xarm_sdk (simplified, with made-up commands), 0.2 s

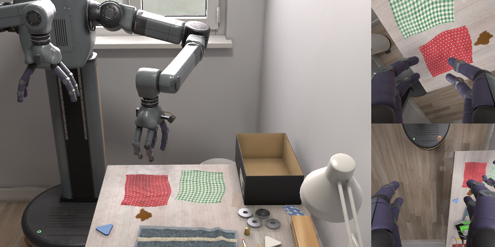R 529 75 1098, 0 0 -100, 0 100 0, 151, tips 22 -87 176, 22 87 176, -22 87 176, -22 -87 176. L 520 408 879, -1 0 -100, 90 -43 0, 65, tips 22 42 176, 22 -42 176, -22 -42 176, -22 42 176. Camera 1992 522 1687, -90 0 -43, 1 100 -1
right.set_servo_cartesian([529.5, 74.5, 1097.6, -180.0, 0.0, -180.0])
right.set_gripper_position(850)
right.move_thumb(22.1, -87.4, 176.0)
right.move_index(22.1, 87.2, 176.1)
right.move_middle(-22.1, 87.2, 176.1)
right.move_ring(-22.1, -87.2, 176.1)
left.set_servo_cartesian([520.1, 408.2, 879.1, -179.8, 0.3, 64.7])
left.set_gripper_position(367)
left.move_thumb(22.1, 42.3, 175.9)
left.move_index(22.1, -42.2, 176.1)
left.move_middle(-22.1, -42.2, 176.1)
left.move_ring(-22.1, 42.0, 175.9)

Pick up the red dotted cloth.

right.set_servo_cartesian([529.1, 74.3, 1097.8, -180.0, 0.0, -180.0])
left.set_servo_cartesian([534.4, 402.3, 853.8, -180.1, -0.1, 71.7])
left.set_gripper_position(371)
left.move_thumb(22.1, 42.7, 176.4)
left.move_index(22.1, -42.8, 176.1)
left.move_middle(-22.1, -42.8, 176.1)
left.move_ring(-22.1, 42.1, 176.1)
